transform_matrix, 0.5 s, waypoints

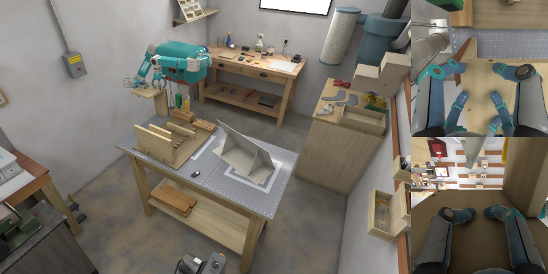R 444 -36 1236, 2 100 2, -71 0 70, 22, tips 0 -17 122, 18 0 123, 0 18 122, -18 0 123. L 395 62 1256, 0 -1 -100, 72 69 0, 55, tips 0 34 123, 35 0 122, 0 -34 122, -34 0 123. Base. Camera 1671 1226 2123, -67 -39 -63, -50 86 0
right matrix: -0.703 -0.711 0.015 0.444 0.024 -0.003 1.000 -0.036 -0.711 0.703 0.019 1.236; gripper: 0.022; thumb: 0.000 -0.017 0.122; index: 0.018 0.000 0.123; middle: 0.000 0.018 0.122; ring: -0.018 0.000 0.123
left matrix: -0.690 0.724 0.004 0.395 0.724 0.690 -0.008 0.062 -0.009 -0.002 -1.000 1.256; gripper: 0.055; thumb: 0.000 0.034 0.123; index: 0.035 0.000 0.122; middle: 0.000 -0.034 0.122; ring: -0.034 0.000 0.123
base: 0.000 0.000 0.000

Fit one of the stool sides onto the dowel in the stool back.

right matrix: -0.702 -0.712 0.013 0.445 0.022 -0.004 1.000 -0.035 -0.712 0.702 0.018 1.233; gripper: 0.007; thumb: 0.000 0.014 0.100; index: -0.023 -0.001 0.084; middle: 0.000 -0.023 0.083; ring: 0.024 -0.001 0.082
left matrix: -0.692 0.722 0.002 0.396 0.722 0.692 -0.004 0.063 -0.004 -0.001 -1.000 1.244; gripper: 0.057; thumb: 0.000 0.035 0.124; index: 0.034 0.000 0.123; middle: 0.000 -0.035 0.124; ring: -0.037 0.000 0.124
